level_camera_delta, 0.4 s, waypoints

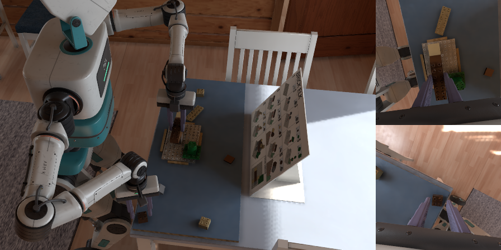R -144 1170 700, 1 100 1, -98 1 -18, 46. L -31 1107 1026, 1 100 0, 99 -1 -14, 30. Base. Camera 1224, 1 73 68, 100 -1 0

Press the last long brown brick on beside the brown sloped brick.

R501500500500500500500 L500509500500500500470 B500500500
